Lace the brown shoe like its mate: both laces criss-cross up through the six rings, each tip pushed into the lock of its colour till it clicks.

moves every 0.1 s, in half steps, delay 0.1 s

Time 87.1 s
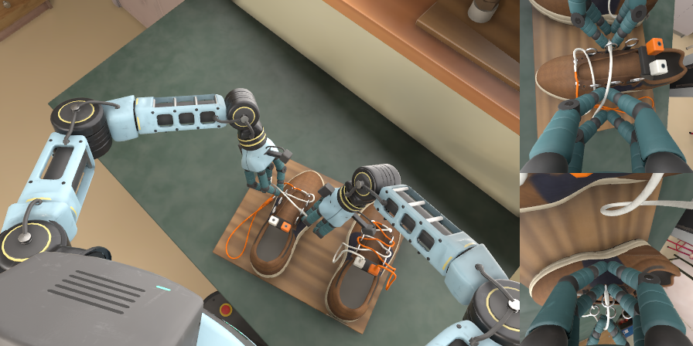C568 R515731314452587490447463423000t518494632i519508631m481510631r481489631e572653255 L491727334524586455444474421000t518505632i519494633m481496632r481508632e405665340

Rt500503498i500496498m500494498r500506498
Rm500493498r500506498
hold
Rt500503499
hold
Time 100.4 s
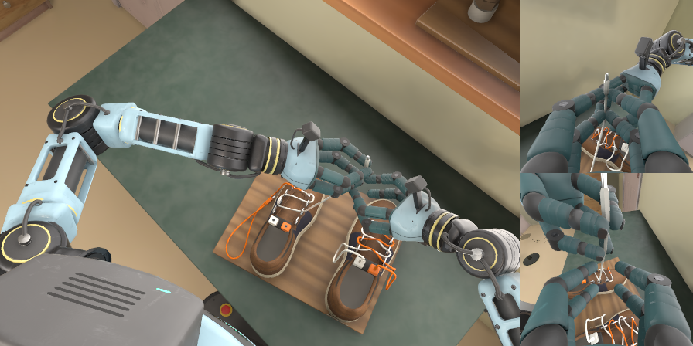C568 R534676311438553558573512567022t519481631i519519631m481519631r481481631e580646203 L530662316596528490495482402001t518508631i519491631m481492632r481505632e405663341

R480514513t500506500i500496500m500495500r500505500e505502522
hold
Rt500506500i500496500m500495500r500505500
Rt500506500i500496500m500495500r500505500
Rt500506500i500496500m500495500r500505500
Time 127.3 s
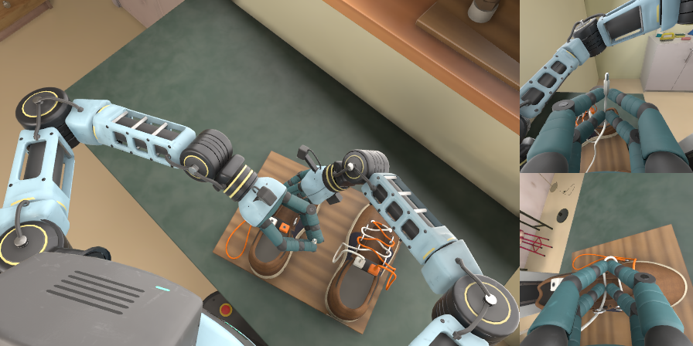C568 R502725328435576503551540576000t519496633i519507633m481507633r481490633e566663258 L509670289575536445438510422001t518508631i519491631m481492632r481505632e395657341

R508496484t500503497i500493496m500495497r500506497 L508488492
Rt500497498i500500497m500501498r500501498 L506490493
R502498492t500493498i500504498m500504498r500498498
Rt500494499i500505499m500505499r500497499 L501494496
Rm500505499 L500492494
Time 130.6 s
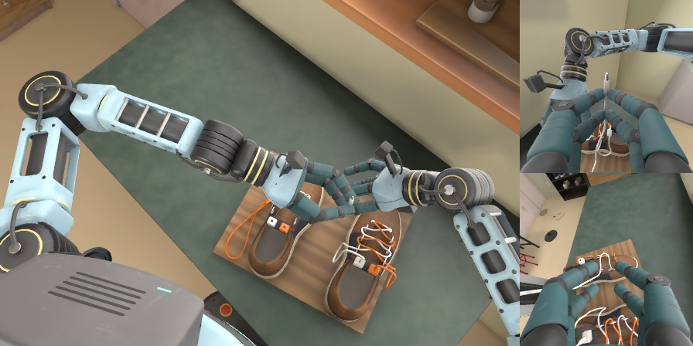C568 R531687319434568533562524574021t519481631i519519631m481519631r481481631e581650228 L523659302590530468468495405001t518508631i519491631m481492632r481505632e401648343

R554412446533522509500 L543492573480456499500
R539422452529520508500 L534494559484464500500
R523438461523516508500 L525496546487472501500
R497460479515510506500 L514498526492482500500
R476484496509506504500 L505498514496490499500
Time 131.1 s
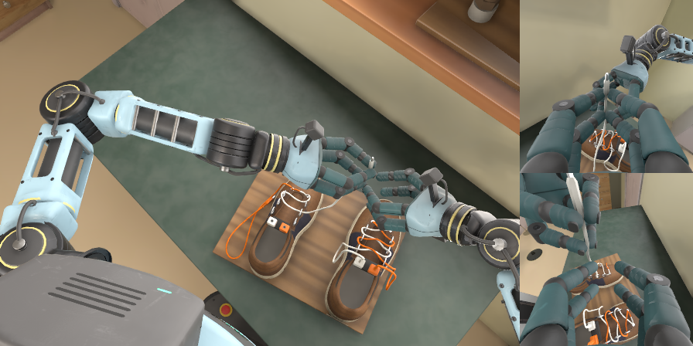C568 R540672310438555555572513568021t519481631i519519631m481519631r481481631e581645204 L531658314595528488492483402001t518508631i519491631m481492632r481505632e406655343

R463504513
R461516523
R467518522
R475514516
R483508508
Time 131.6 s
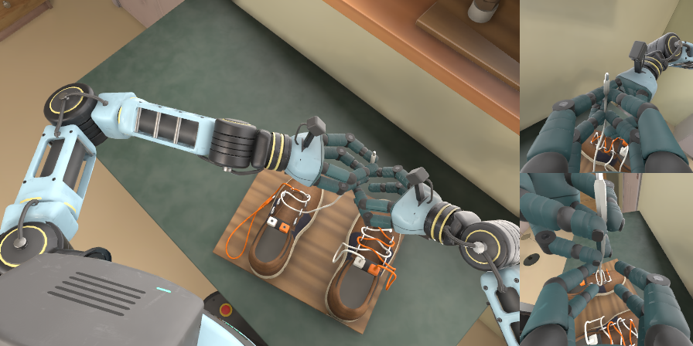C568 R534673313438553558573512567021t519481631i519519631m481519631r481481631e581646205 L532658315596528490495482402001t518508631i519491631m481492632r481505632e407657343

hold
R494502500
Rt500505500i500494500m500495500r500506500
hold
Rt500505500i500494500m500495500r500506500
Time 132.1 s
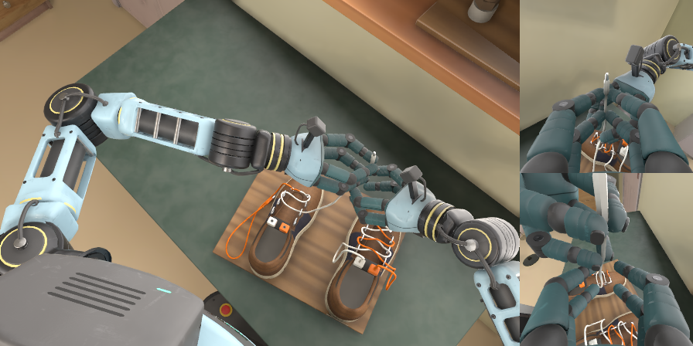C568 R533674314438553558573512567017t519484631i519516631m481517631r481483631e581646206 L532658315596528490495482402001t518508631i519491631m481492632r481505632e407657343

Rt500505500i500494500m500495500r500506500
Rt500505500i500494500m500495500r500506500
Rt500505500i500494500m500495500r500506500
Rt500505500i500494500m500495500r500506500
Rt500505500i500494500m500495500r500506500
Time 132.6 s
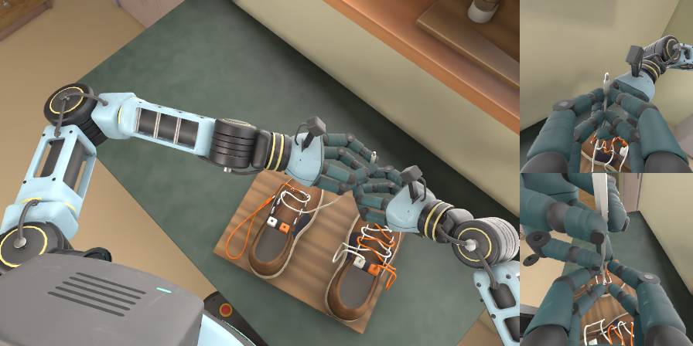C568 R533674314438553558573512567001t519491631i519508632m481510631r481492631e581646206 L532658315596528490495482402001t518508631i519491631m481492632r481505632e407657343

Rt500505500i500494500m500495500r500506500
Rt500506499i500494499m500494499r500506499
Rt500507499m500493499
Rt500505499i500495498m500494499r500504499
Rt500505498i500490496m500493497r500508497
Rt500506497i500489495m500492496r500510496
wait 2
Ri500489496
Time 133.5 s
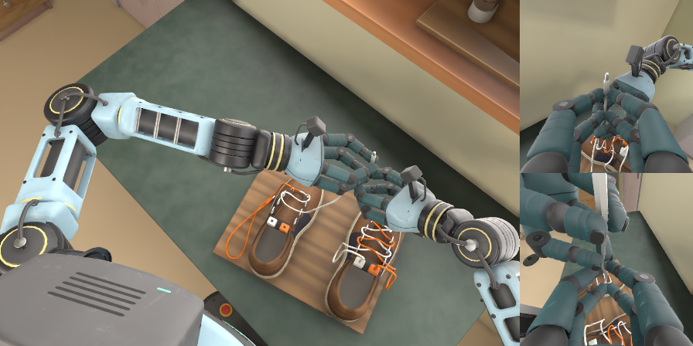C568 R533674314438553558573512567000t519495632i519506633m481507632r481495633e581646206 L532658315596528490495482402001t518508631i519491631m481492632r481505632e407657343

hold
L496500499
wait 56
R497502497496502499500 L496502499495500503500
R495506497491504502500 L498506501489500510500e503484503
R491512496484508504500 L497512505476498519500
R489518493476510506500 L497520510464498528500
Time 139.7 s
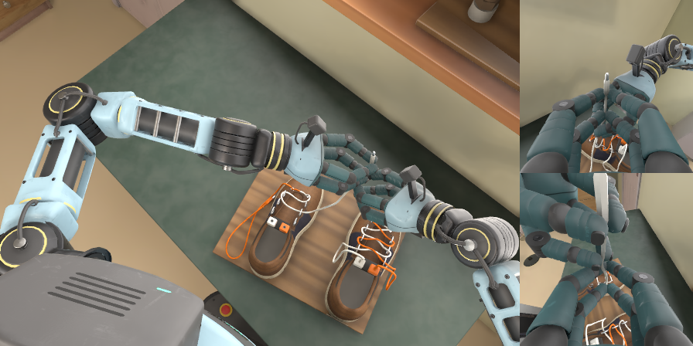C568 R533674314438554557574514566000t519494632i519506633m481507632r481495633e581646207 L532658316595530489496479402001t518508631i519491631m481492632r481505632e407656343

R486522492467514508500 L498528514452496535500
R484526492460518510500 L500534516444496541500
R482530491458520512500 L499540518440496546500
R482532489456520511500 L499542518438496548500
R482532489456520511500e504492530 L500546516435496549500
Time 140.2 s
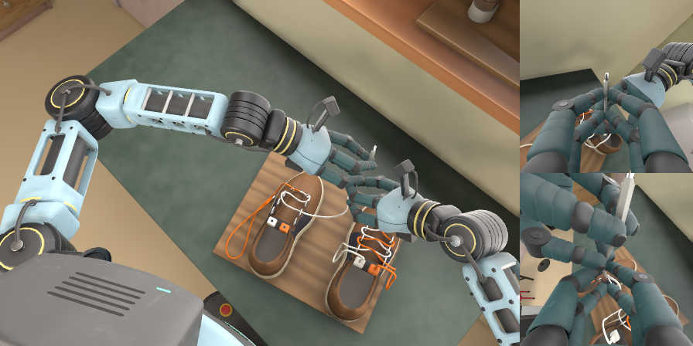C568 R530680312440563550578534552000t519494632i519506633m481507632r481495633e582647210 L532666319585548478508447415001t518508631i519491631m481492632r481505632e410652343

R482530491456520511500e503492534 L500550516435496549500
R482530491456520511500e503494536 L498554516435496549500
R482530491456520511500e501504535 L495558517436496547500
R482530491458518510500e500504537 L493562517436494547500
R483530493461514508500 L492566514437490550500
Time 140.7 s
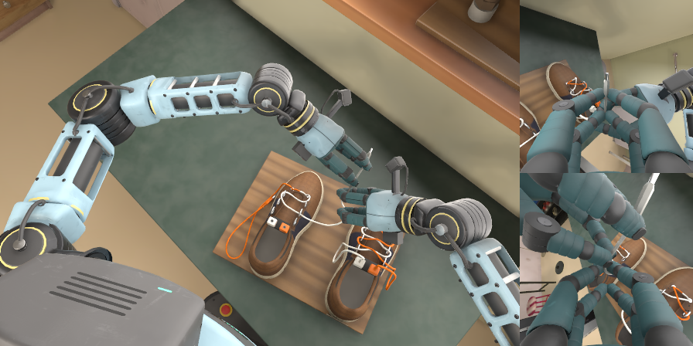C568 R527686310440571537580553528000t519494632i519506633m481507632r481495633e582646215 L532677322567560455533423446001t518508631i519491631m481492632r481505632e418655343

R483532493470502504500 L484568512442482557500
R487534494482488499500 L477570510444474564500
R489536495495472495500 L464570509450464572500
R493538496507458489500 L453570504456456579500
R494538498514448487500 L445566498459452584500
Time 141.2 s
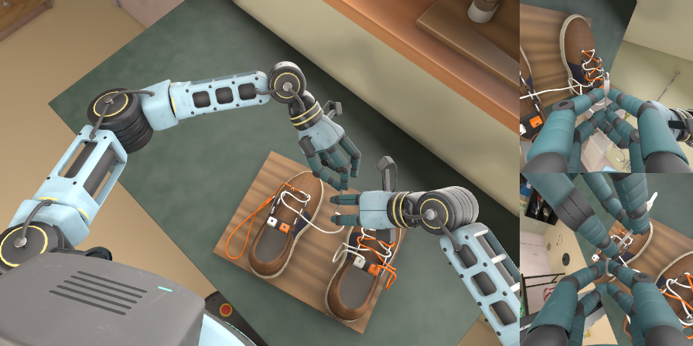C568 R525694309438575523578558523000t519494632i519506633m481507632r481495633e582647222 L528691325549563440571431486001t518508631i519491631m481492632r481505632e425658340

R494540498518444486500 L438562492462450587500
R494540500521442485500 L436556483462448589500
R494538500521440485500 L436548475461448591500e501486502
R493538502521440485500 L440538468461448591500e506484502
R493538502521440485500 L446532463461448591500
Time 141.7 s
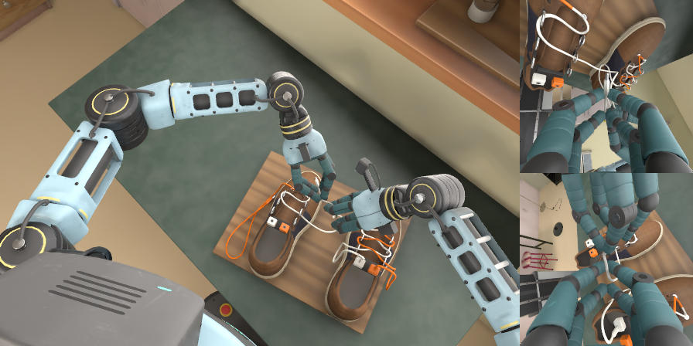C568 R524702309439579508567545558000t519494632i519506633m481507632r481495633e581651230 L516703322530570435595486528001t518508631i519491631m481492632r481505632e425657341

R493538502521442485500 L454526461461448591500
R491538502520442487500 L463524461462450587500
R491538504518448488500 L472522466466456580500
R489538503515456490500 L476524473472462567500
R491538504511468490500 L480528480479472548500
